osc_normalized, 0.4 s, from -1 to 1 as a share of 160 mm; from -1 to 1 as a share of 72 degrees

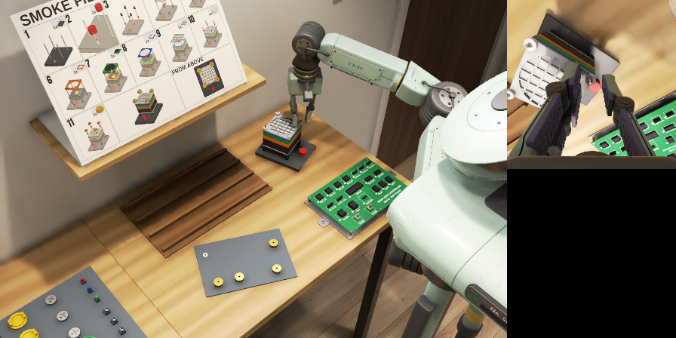R 743 -141 119, 0 1 -100, -58 -81 -1, 23. Base. Camera -129 732 1164, 54 -44 -71, -62 -78 1

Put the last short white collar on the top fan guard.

[-0.217, 0.206, 0.162, -0.009, 0.001, 0.000, 0.61, 0.000, 0.000, 0.000]
